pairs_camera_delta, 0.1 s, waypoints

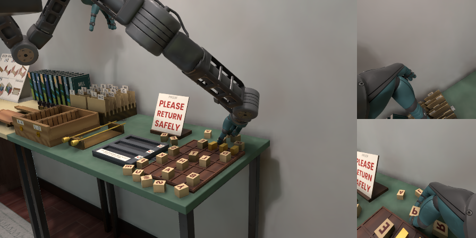R 153 65 1093, -39 77 50, 44 -32 84, 14, tips 16 26 124, 15 68 125, 6 43 75, -10 40 66. L -318 -385 1325, 6 95 31, -63 27 -73, 96, tips 15 12 123, 21 -106 124, 4 -106 125, -13 -107 122. Camera 1235, -6 -95 -31

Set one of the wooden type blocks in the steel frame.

R: position x=+0 y=-4 z=-1 rotation rx=+0.5 ry=+0.4 rz=+0.3 grip=-14 thumb thumb_x=+0 thumb_y=+9 thumb_z=-2 index index_x=+1 index_y=-9 index_z=-2 middle middle_x=+0 middle_y=+0 middle_z=-3 ring ring_x=+0 ring_y=+0 ring_z=-3 | L: position x=+0 y=+0 z=+0
